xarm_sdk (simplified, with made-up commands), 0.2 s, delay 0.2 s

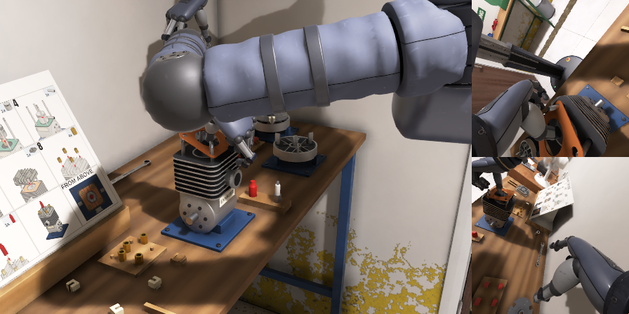R 601 -327 1092, 0 0 -100, 48 88 0, 96, tips 15 -12 123, 24 104 125, 7 106 125, -10 40 66, -21 39 59. L 421 -16 961, 12 -32 -94, 91 -34 23, 24, tips 17 -20 106, 16 -74 108, 6 -43 74, -10 -40 66, -22 -39 60. Base. Camera 175 841 1380, 24 -88 -42, -97 -25 -1
right.set_servo_cartesian([601.0, -326.7, 1091.5, -179.8, 0.0, 151.3])
right.set_gripper_position(850)
right.move_thumb(15.3, -12.1, 122.7)
right.move_index(23.6, 103.5, 125.1)
right.move_middle(6.5, 105.8, 125.2)
right.move_ring(-9.8, 40.4, 65.9)
right.move_little(-21.0, 39.3, 59.4)
left.set_servo_cartesian([421.4, -16.3, 960.8, 166.2, 14.8, 66.3])
left.set_gripper_position(209)
left.move_thumb(17.1, -20.1, 106.4)
left.move_index(16.4, -73.8, 107.8)
left.move_middle(6.2, -43.5, 74.4)
left.move_ring(-9.8, -40.1, 65.8)
left.move_little(-21.7, -38.7, 59.5)
base.move(0.0, 0.0, 0.0)

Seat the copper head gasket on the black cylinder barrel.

right.set_servo_cartesian([600.2, -326.5, 1092.1, -179.8, 0.1, 151.3])
right.move_thumb(15.2, -12.2, 122.7)
right.move_index(23.7, 105.3, 124.4)
right.move_middle(6.6, 106.0, 125.3)
right.move_ring(-9.8, 40.5, 66.0)
right.move_little(-20.6, 39.3, 59.3)
left.set_servo_cartesian([419.9, -15.3, 968.6, 166.1, 14.7, 66.2])
left.set_gripper_position(208)
left.move_thumb(16.7, -20.6, 106.0)
left.move_index(16.4, -74.5, 108.2)
left.move_middle(6.2, -43.6, 74.0)
left.move_ring(-9.9, -39.9, 65.3)
left.move_little(-21.4, -38.7, 59.6)
